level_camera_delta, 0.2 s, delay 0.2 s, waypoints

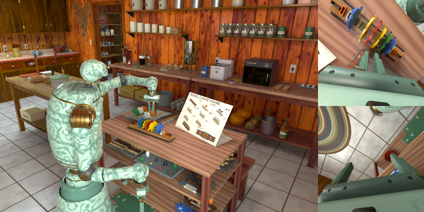R -97 951 1052, 0 100 0, -15 0 99, 110. L -54 616 1609, -3 99 -16, -98 1 21, 16. Base. Camera 1569, 0 34 94, 100 0 0

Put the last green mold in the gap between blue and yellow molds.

R499499500500500500500 L473506549500472500500 B501500500
